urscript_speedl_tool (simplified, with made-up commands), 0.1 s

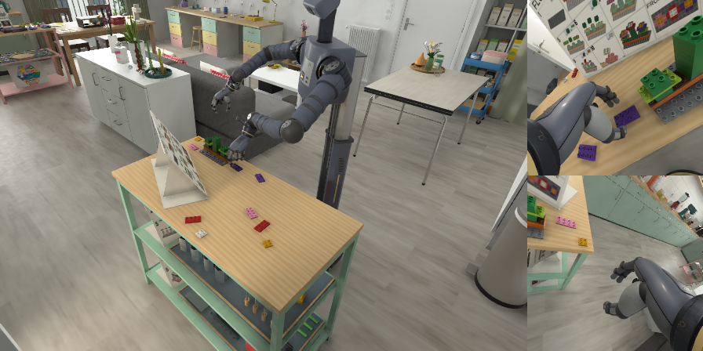R -227 777 1778, 1 100 0, -98 1 -19, 48, tips 15 15 124, 24 78 125, 6 78 125, -10 40 66, -21 39 60. L -111 848 1340, 0 100 0, 74 0 67, 48, tips 15 -15 124, 24 -78 125, 6 -78 125, -10 -40 66, -22 -39 59. Base. Camera 893, 1 57 82, 100 -3 0

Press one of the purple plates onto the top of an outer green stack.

right: speedl(in_tool([0.000, 0.000, 0.000, 0.00, 0.00, 0.00]), a=5)
right: rq_move(127)
right: set_thumb([0.000, 0.000, 0.000])
right: set_index([0.000, 0.000, 0.000])
right: set_middle([0.000, 0.000, 0.000])
right: set_ring([0.000, 0.000, 0.000])
right: set_little([0.000, 0.000, 0.000])
left: speedl(in_tool([-0.006, -0.002, 0.005, 0.00, 0.00, 0.00]), a=5)
left: rq_move(126)
left: set_thumb([0.000, 0.000, 0.000])
left: set_index([0.000, 0.000, 0.000])
left: set_middle([0.000, 0.000, 0.000])
left: set_ring([0.000, 0.000, 0.000])
left: set_little([0.000, 0.000, 0.000])
set_base([0.000, 0.000, 0.00])
